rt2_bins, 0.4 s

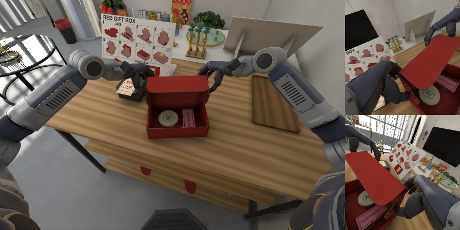R 574 -151 179, 0 38 -93, 88 43 18, 50, tips 13 14 124, 21 79 126, 4 79 125, -13 80 121, -27 82 110. L 574 66 179, -1 -38 -93, -88 44 -17, 50, tips 13 -14 124, 21 -79 125, 4 -79 125, -13 -79 121, -28 -82 109. Base. Head -3 52. Camera 109 -4 593, 61 -3 -79, -5 -100 0

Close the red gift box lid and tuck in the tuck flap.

0 106 130 115 127 66 128 124 128 128 128 128 128 128 128 128 128 128 128 128 128 128 128 105 126 116 128 67 128 125 129 127 128 128 128 128 128 128 128 128 128 128 128 128 128 128 128 128 128 128
